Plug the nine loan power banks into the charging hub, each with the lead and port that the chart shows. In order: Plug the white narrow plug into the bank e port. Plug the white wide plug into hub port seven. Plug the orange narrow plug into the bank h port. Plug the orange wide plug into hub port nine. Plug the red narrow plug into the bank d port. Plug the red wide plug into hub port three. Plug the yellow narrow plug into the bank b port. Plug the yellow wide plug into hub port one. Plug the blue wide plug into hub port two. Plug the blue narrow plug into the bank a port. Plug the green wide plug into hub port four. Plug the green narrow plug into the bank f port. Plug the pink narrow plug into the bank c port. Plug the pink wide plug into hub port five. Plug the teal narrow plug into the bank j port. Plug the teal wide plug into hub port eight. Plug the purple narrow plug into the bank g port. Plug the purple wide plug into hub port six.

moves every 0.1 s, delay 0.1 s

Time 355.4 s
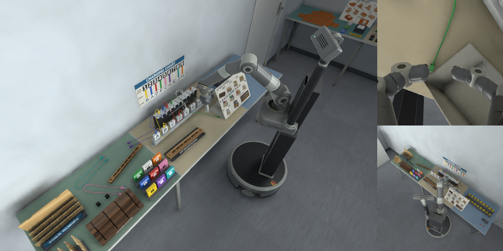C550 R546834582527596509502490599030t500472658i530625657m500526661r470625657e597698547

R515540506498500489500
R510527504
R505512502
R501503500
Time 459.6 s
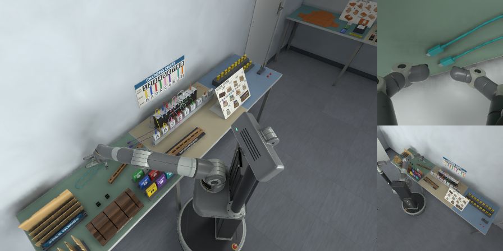C550 R344847466470588537410486459029t500473658i530625657m500525660r470625657e442741399

R501500501
hold
hold
hold
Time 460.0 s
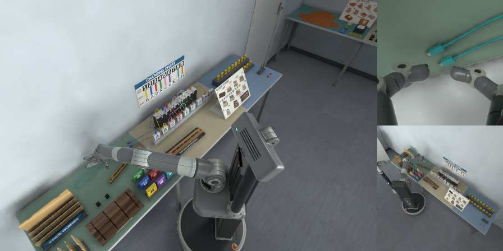C550 R344847466469588537410486459029t500473658i530625657m500525660r470625657e442740399

R500507501500501500500t500499500m500502500
R501514501500502500500
R501517501500503500500e496516496
R500516501501503500500
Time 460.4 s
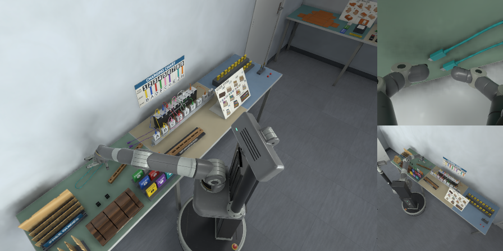C550 R344851466470588538409486461031t500472658i530625657m500526660r470625657e442743399

R500513500
R500510499
R500506500
R500504500
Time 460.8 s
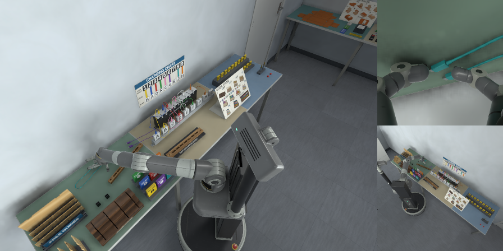C550 R344856467471587539408487463032t500472658i530625657m500527660r470625657e441748398

Rt500499500
R500503499
R500503499
hold
Rt500503501m500496500
Rt500504501m500495500
hold
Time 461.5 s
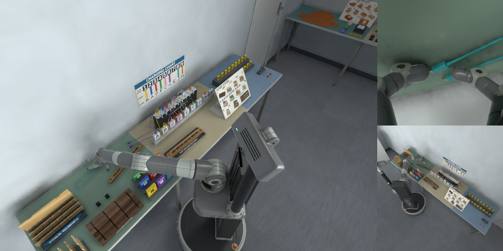C550 R344857467471587540408487462031t500472657i530625657m500526660r470625657e440749398

Rt500503501m500495500
Rt500502501m500495500
Rt500502501m500495500
Rt500498500m500499500
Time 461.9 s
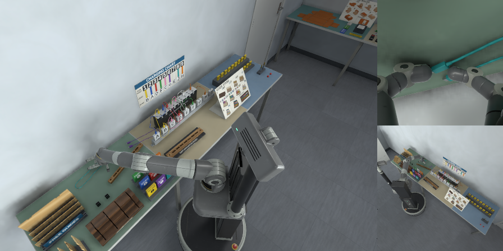C550 R345857467471587540408487462021t500476657i530625657m500520660r470625657e440749398

Rt500502499i500497502m500494497r500498502
Rt500505497i500494505m500489494r500494505
Rt500508496i500493506m500486492r500491507
Rt500509497i500492506m500487494r500492507
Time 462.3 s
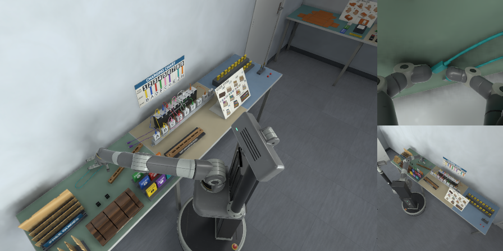C550 R344857467471587540408487462016t500477657i530622659m500516658r470623658e440749398

Rt500508498i500492506r500492506
Rt500507498i500492506m500493498r500492506
Rt500509497i500492506m500490496r500492505
Ri500492505m500489495r500492505
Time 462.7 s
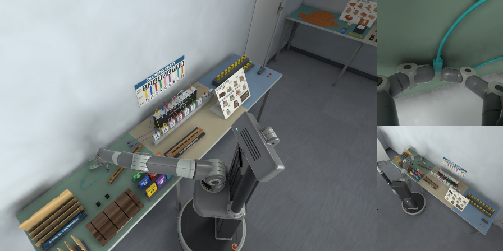C550 R344857466471587539408486463007t500481657i530616664m500511657r470613667e440749398

Rt500509496i500492505m500488495r500492505
Rt500510496i500492505r500492505
Ri500492505m500487494
R501503501t500510495i500492505
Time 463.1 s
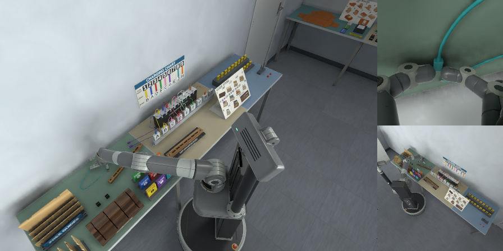C550 R344856466470587539408486463007t500481658i530613666m500511658r470603673e441748398

hold
Rt500510495i500492505m500486493
hold
R502503501500502499500
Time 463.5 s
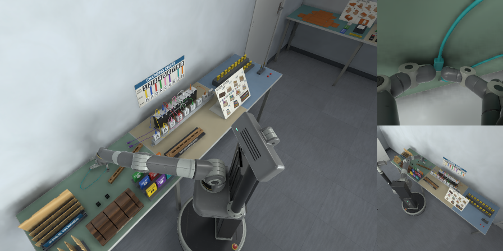C550 R344856466470587539408485463006t500482658i530612667m500511659r470600675e441748398

R507501500500510498500
R512498500501519497500t500511494i500492505m500485492
R513498499501523497500
R513500499501524497500i500492505
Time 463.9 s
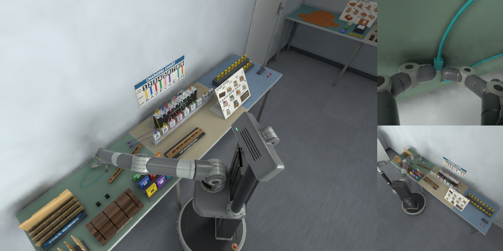C550 R347856466477588542404486476006t500482659i530609668m500511659r470600675e440750395

R514503500501524497500i500492505
R513505500501522497500
R509505501501515497500
hold
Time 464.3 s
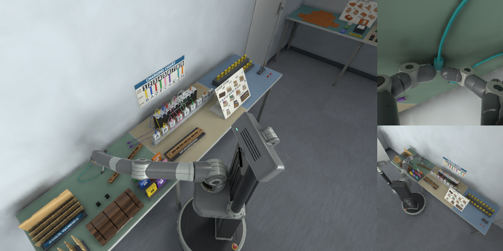C550 R352855465493588547401487509006t500482659i530609669m500511660r470600675e439759393

Ri500492505
hold
hold
R503504501i500492505r500500499
R502504499500502497500t500507495i500498501m500491494r500507496
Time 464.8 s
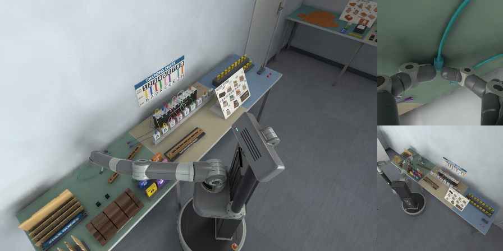C550 R352856465495588548402487514006t500482659i530610668m500511660r470600675e439760393

R501504496t500499499i500508494m500502499r500514491
R500503493t500494500i500514489m500510500r500516490
R499502489t500493501i500515489m500512501r500515489
R498500490t500494500i500511490r500513489
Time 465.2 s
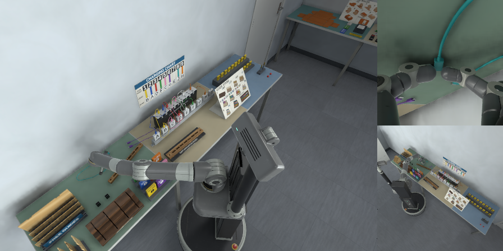C550 R352856464496588547402488515008t500481658i530616664m500513659r470611668e439761393

R499500494t500496500i500504496m500505501r500510492
Ri500499500m500501500r500506495
R500500500t500499500i500501499
hold
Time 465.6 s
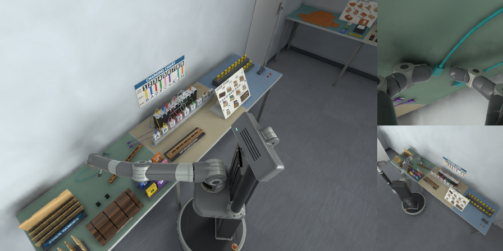C550 R352857461498588548402489515024t500476658i530622660m500522660r470625656e439763392

Rr500501499
Ri500505495r500503497
Rt500501500i500504496r500503497
hold
Ri500503497
hold
Ri500503497
hold
R500501499500501500500
R500501497500502500500
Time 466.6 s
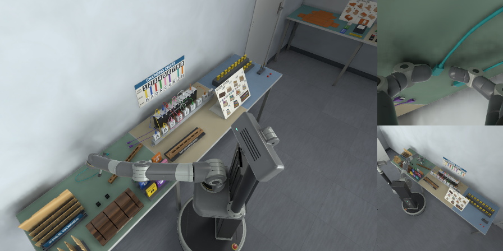C550 R352856461498588548402490515024t500476658i530621660m500522660r470622659e439763392

R500502498499502500500
R500503499i500504496
R500503500i500505495
Rt500499500i500505494
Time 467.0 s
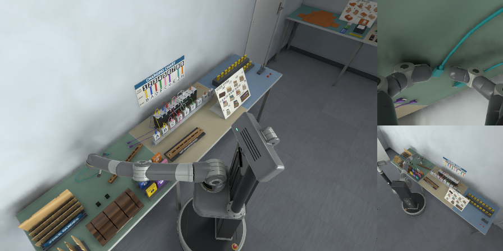C550 R352857460499588547402489518023t500476658i530621660m500522660r470622659e439764393

Ri500506494
Ri500506493
Ri500507492
Rt500499501i500507492
Ri500507491
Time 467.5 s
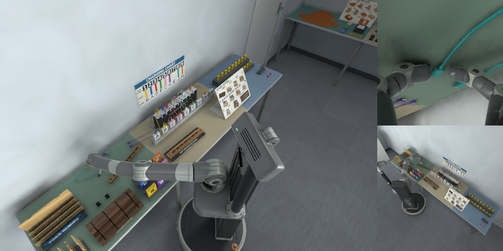C550 R352857460499588547402490518023t500476657i530623658m500522660r470622659e439764393

Ri500503497
Rt500503501i500501499m500496500r500502498
Rt500504501m500495500
Rm500495500
Rt500503501i500502498m500495500r500503497
Rt500503501m500495500
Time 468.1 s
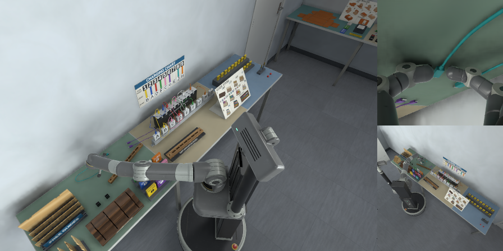C550 R352857460499588547402490518016t500479657i530623659m500518660r470621660e439764393

Rm500495500
Rt500503500m500495500
Rt500504500m500495500
Rt500500499m500498499
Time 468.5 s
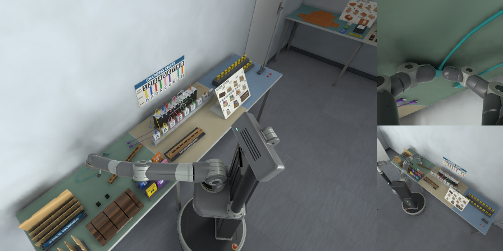C550 R352857460499588547402490518008t500482658i530623659m500513660r470621661e439764393

Rt500504498i500499500m500492495r500501499
Rt500508496i500495504m500486492r500497502
Rt500510496i500492506m500484491r500494505
Rt500510495i500491507r500493505
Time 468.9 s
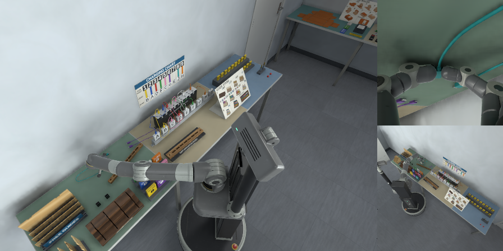C550 R351857460499588547402489518006t500483658i530621660m500512660r470619662e439764393

Ri500491507r500495504
Rt500511494i500492506m500484491r500496503
Ri500492506r500494504
Rr500497502
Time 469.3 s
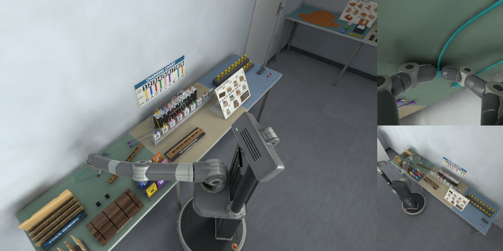C550 R351856460497588547402488518006t500483658i530616664m500511660r470611668e439763392

hold
R503503501i500493505m500483490r500499501
R504491500
R504474500
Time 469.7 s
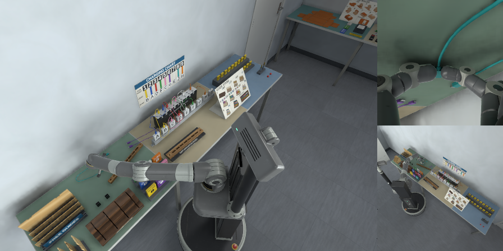C550 R351856460497588547402487518005t500483659i530615665m500511661r470608670e439763392

R503457499500501499500i500497502m500484491r500500499
R503446499499501503500r500501499
R504442499499500507500m500483490r500500499e509447479
R505441499498499510500t500509495i500502499m500487492r500495503e514444478
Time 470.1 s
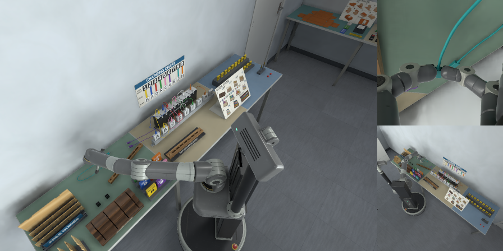C550 R352840460496589546403486518005t500483659i530606672m500511661r470606671e440749388

R505439499498498513500t500506497i500501499m500491496r500493504e520440480
R505437500498496515500i500502499m500491495r500493504e526437486
R505436500497494515500r500496502e532436496
R504437500495494515500i500499501e535439507
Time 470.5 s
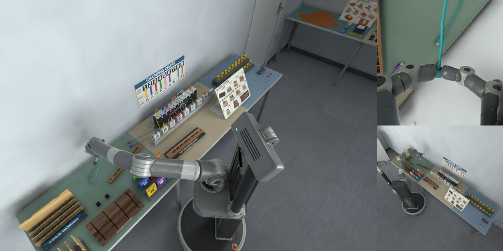C550 R353813459477587543407468515005t500483659i530606671m500511661r470601674e449722379

R503439502494494516500t500508495i500499500m500488493r500498500e538443517
R503441503493494516500t500509495i500501499m500487492e541448526
R503441502491493516500t500510494m500485491r500498501e543454532
R502437503489493517500t500511494m500484490r500497501e544460536
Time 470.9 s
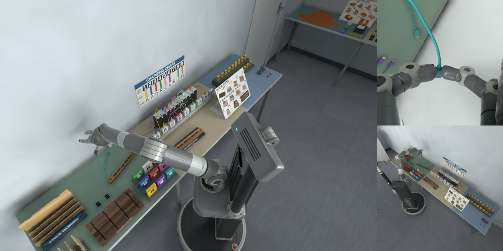C550 R355786459452582533416447510005t500483659i530603673m500511661r470597675e466697386

R502434504487494517500t500511493i500505497m500483489e542467536
R501432504485494516500e538475533
R500433503484495516500e531483529
R500436504483496515500e523489522
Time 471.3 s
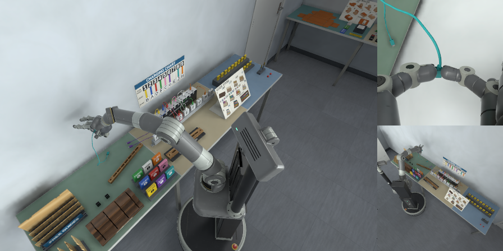C550 R355757460431571514431429514005t500483659i530606672m500511661r470594676e484682400

R499437504483497513500
R498438504483499511500
R498439503484501509500
R499439503484502507500
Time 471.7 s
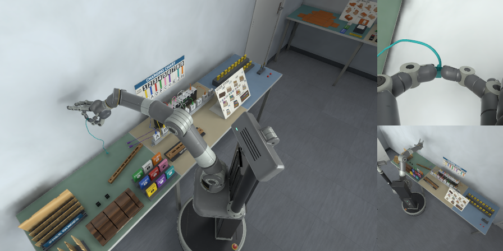C550 R355729461418557496445422530005t500483659i530608670m500511661r470594676e492678407

R505439501483503505500
R527441490479504500500
R550442478476506495500
R562443472475509490500
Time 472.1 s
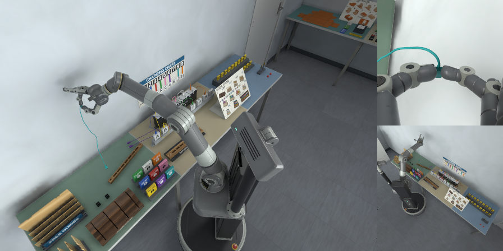C550 R359703460414550486451431553005t500483659i530608670m500511661r470594676e496676409

R562447471476510486500
R558455472480512484500
R559460473484513482500
R561467471487514482500
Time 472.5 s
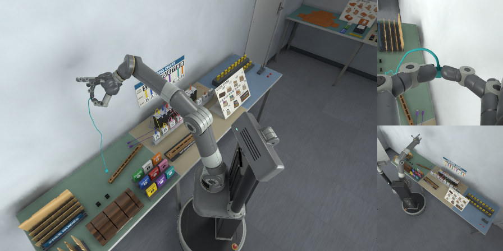C550 R386680448421558481454462580005t500483659i530608670m500511661r470594676e514669401

R560475471490515481500
R559484471492516480500
R559491471493517480500
R559497471496518481500
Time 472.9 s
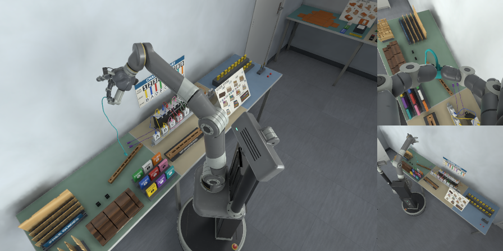C550 R413668435434574488469488594005t500483659i530608670m500511661r470594676e529666396

R559499471498517483500
R559500471499514486500
R554500474500509490500
R533501485500504494500
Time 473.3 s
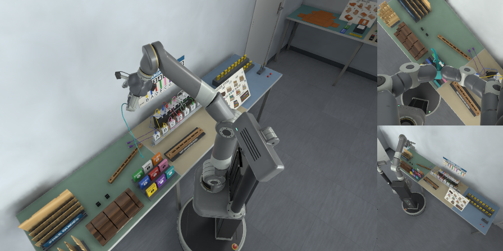C550 R439667423450587499493497600005t500483659i530608670m500511661r470594676e546666393

hold
R497503500
Rt500510494m500486492
Rt500506496i500499500m500491495r500499501
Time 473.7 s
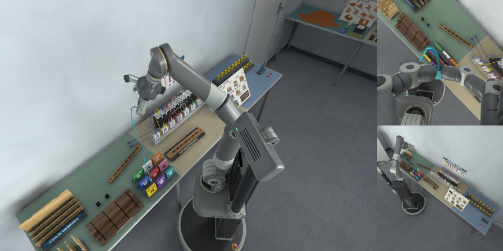C550 R447668419454589500497498600005t500483659i530608670m500511661r470594676e552667392

hold
Rm500492495
Ri500496502r500501500
Ri500494503
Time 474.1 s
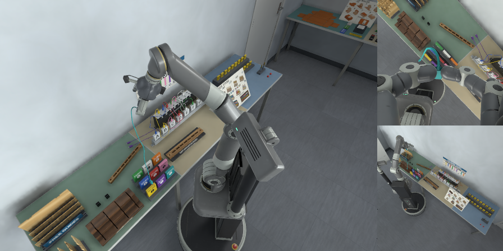C550 R447668419455589500496498600005t500483659i530606671m500511661r470594677e552667392

hold
Ri500495503
Ri500495502
hold
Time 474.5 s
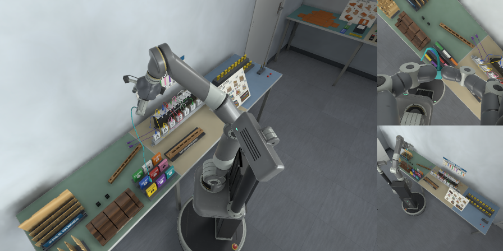C550 R447668419455589500496498600005t500483659i530601674m500511661r470595677e552667392

hold
Ri500498501
hold
hold
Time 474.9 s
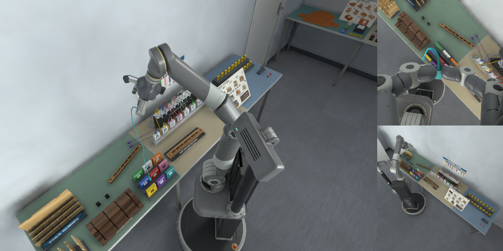C550 R447668419455589500496498600005t500483659i530596676m500511661r470595677e552667392

hold
hold
hold
hold
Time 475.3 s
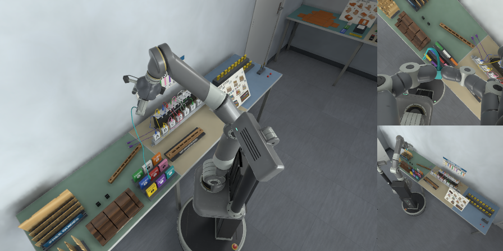C550 R447668419455589500496498600005t500483659i530595676m500511661r470595677e552667392

hold
hold
hold
hold
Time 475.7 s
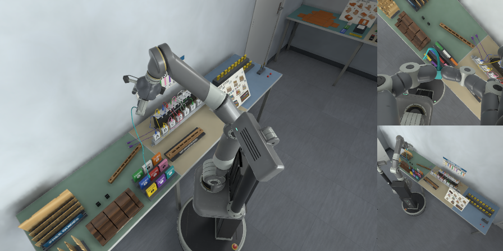C550 R447668419455589500496498600005t500483659i530595676m500511661r470595677e552667392

hold
hold
hold
hold
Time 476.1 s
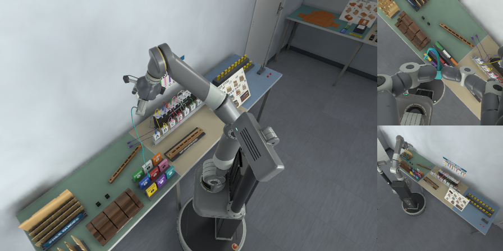C550 R447668419455589500496498600005t500483659i530595676m500511661r470595677e552667392

hold
hold
hold
hold
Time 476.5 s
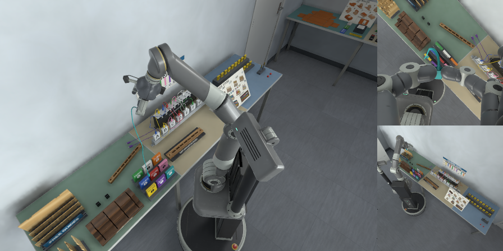C550 R447668419455589500496498600005t500483659i530595676m500511661r470595677e552667392

hold
hold
hold
hold
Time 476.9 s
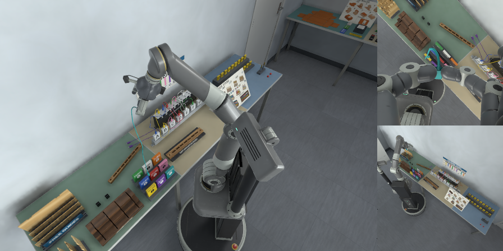C550 R447668419455589500496498600005t500483659i530595676m500511661r470595677e552667392

hold
hold
hold
hold
